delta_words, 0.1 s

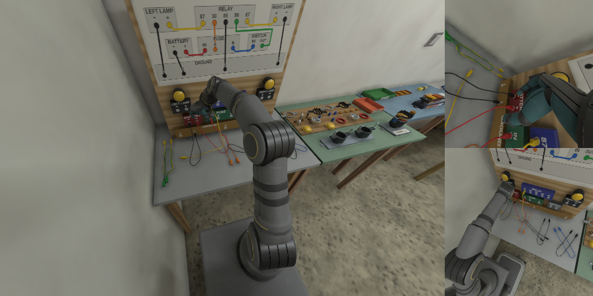R -106 439 584, 8 96 26, -96 0 29, 31, tips 13 10 105, 13 69 106, 5 37 62. Base. Head -15 48. Camera 669, 0 74 67, 100 0 0

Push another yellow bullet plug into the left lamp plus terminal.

R left 18 down 6 near 20 tipnear 7 cw 10 tipleft 3 open 1t500500500i500500500m500500500 B500500500 E500500
